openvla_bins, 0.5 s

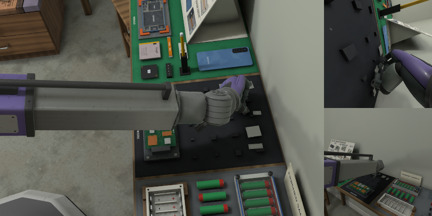R 231 -18 1110, 68 32 66, -16 -81 57, 0, tips 17 33 104, 18 63 105, 7 34 81, -8 30 73, -17 31 65. Base. Camera 908, -10 -58 -81

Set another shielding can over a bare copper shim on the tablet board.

117 117 108 128 128 129 0 128 127 128 128 128 128 128 128 126 128 128 126 128 128 128 128 128 128
